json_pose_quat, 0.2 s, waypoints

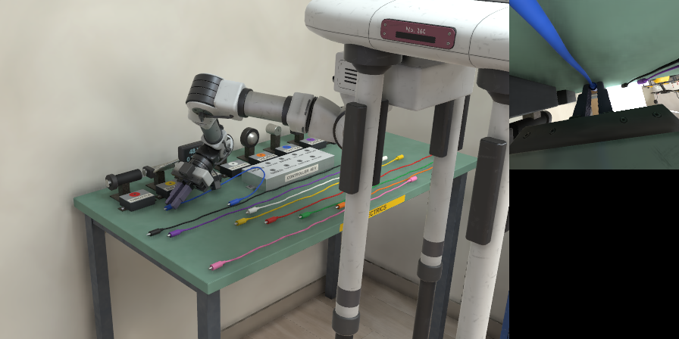R 745 154 15, -11 81 -57, -99 -14 0, 13. Base. Camera -555 1044 732, 68 -63 -37, -67 -74 1
{"arm": {"position": [0.745, 0.154, 0.015], "rotation": [0.305, -0.669, 0.581, 0.349], "gripper": 0.013}, "base": [0.000, 0.000, 0.000]}

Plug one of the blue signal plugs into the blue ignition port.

{"arm": {"position": [0.745, 0.155, 0.013], "rotation": [0.306, -0.666, 0.584, 0.348], "gripper": 0.000}}
